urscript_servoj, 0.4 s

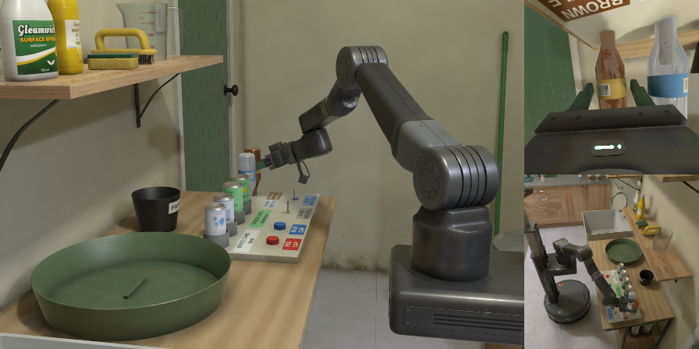R joints 60 72 40 80 46 80, 591 -640 110, 91 -17 -38, 18 98 0, 68. Torso joints 458. Base. Camera 189 1131 538, 20 -95 -24, -98 -21 -1
servoj([1.0548, 1.2546, 0.7042, 1.3931, 0.8035, 1.3995])
rq_move(97)
set_torso([0.458])
set_base([0.000, 0.000, 0.0000])

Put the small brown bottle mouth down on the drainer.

servoj([1.0745, 1.0191, 0.9529, 1.1847, 0.7487, 1.5731])
set_base([0.000, 0.000, -0.0003])
